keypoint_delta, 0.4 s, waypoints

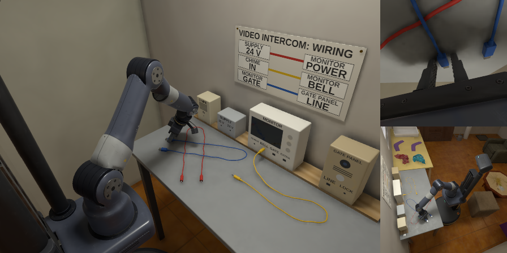R -157 751 1008, -47 87 15, -29 1 -96, 29. Base. Camera 768, -5 56 82, 100 8 0

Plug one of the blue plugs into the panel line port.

R500500500492500473509500527 B500500500
